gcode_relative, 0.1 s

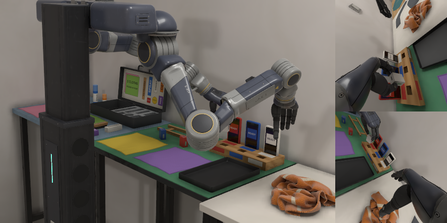R 388 -456 204, 0 0 -100, 86 50 0, 96, tips 15 -12 123, 21 106 124, 4 106 125, -13 107 122, -28 104 102. L 498 -140 150, 37 0 -93, -32 94 -13, 26, tips 15 -26 124, 23 -68 125, 7 -68 125, -11 -43 56, -22 -42 51. Base. Camera -834 -1268 628, 65 72 -25, 74 -67 2

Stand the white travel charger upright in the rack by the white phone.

T2 G91 G1 X4.1 Y-21.2 Z-7.0 A-0.1 B0.2 C-2.8 S11.6
